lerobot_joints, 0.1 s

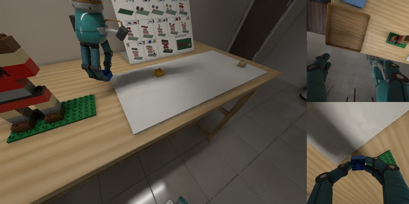R joints 95 53 -88 101 85 -65 -64, 491 -113 834, 8 9 -99, -69 73 1, 25, tips 0 -21 144, 12 22 146, -12 22 146. L joints 106 94 -67 96 -72 106 -60, 441 400 1124, 0 0 -100, 0 -100 0, 126, tips 0 75 145, 12 -74 147, -12 -74 147. Torso joints 454. Base. Head -39 46. Camera 169 -51 998, 54 -44 -72, -63 -78 0
{"right_j1.pos": 94.8, "right_j2.pos": 53.2, "right_j3.pos": -88.1, "right_j4.pos": 101.0, "right_j5.pos": 84.6, "right_j6.pos": -65.3, "right_j7.pos": -64.0, "right_grip.pos": 20, "right_thumb_x.pos": 0.0, "right_thumb_y.pos": -20.7, "right_thumb_z.pos": 144.5, "right_index_x.pos": 11.5, "right_index_y.pos": 21.7, "right_index_z.pos": 146.0, "right_middle_x.pos": -11.5, "right_middle_y.pos": 21.7, "right_middle_z.pos": 146.1, "left_j1.pos": 106.0, "left_j2.pos": 93.5, "left_j3.pos": -67.0, "left_j4.pos": 95.5, "left_j5.pos": -71.6, "left_j6.pos": 106.2, "left_j7.pos": -60.1, "left_grip.pos": 100, "left_thumb_x.pos": 0.0, "left_thumb_y.pos": 75.1, "left_thumb_z.pos": 145.4, "left_index_x.pos": 11.5, "left_index_y.pos": -74.0, "left_index_z.pos": 146.6, "left_middle_x.pos": -11.5, "left_middle_y.pos": -74.0, "left_middle_z.pos": 146.6, "t1.pos": 453.6, "forward.pos": 0.0, "left.pos": 0.0, "turn_left.pos": 0.0, "pan.pos": -38.9, "tilt.pos": 45.7}

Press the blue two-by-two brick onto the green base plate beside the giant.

{"right_j1.pos": 95.2, "right_j2.pos": 51.9, "right_j3.pos": -89.2, "right_j4.pos": 101.8, "right_j5.pos": 85.8, "right_j6.pos": -64.2, "right_j7.pos": -71.8, "right_grip.pos": 8, "right_thumb_x.pos": 0.0, "right_thumb_y.pos": 5.8, "right_thumb_z.pos": 132.1, "right_index_x.pos": 11.5, "right_index_y.pos": 1.0, "right_index_z.pos": 138.3, "right_middle_x.pos": -11.5, "right_middle_y.pos": -0.3, "right_middle_z.pos": 138.1, "left_j1.pos": 105.7, "left_j2.pos": 93.4, "left_j3.pos": -67.3, "left_j4.pos": 95.5, "left_j5.pos": -71.6, "left_j6.pos": 105.9, "left_j7.pos": -60.2, "left_grip.pos": 100, "left_thumb_x.pos": 0.0, "left_thumb_y.pos": 75.1, "left_thumb_z.pos": 145.4, "left_index_x.pos": 11.5, "left_index_y.pos": -74.0, "left_index_z.pos": 146.6, "left_middle_x.pos": -11.5, "left_middle_y.pos": -74.0, "left_middle_z.pos": 146.6, "t1.pos": 455.0, "forward.pos": 0.0, "left.pos": 0.0, "turn_left.pos": 0.0, "pan.pos": -38.8, "tilt.pos": 45.7}
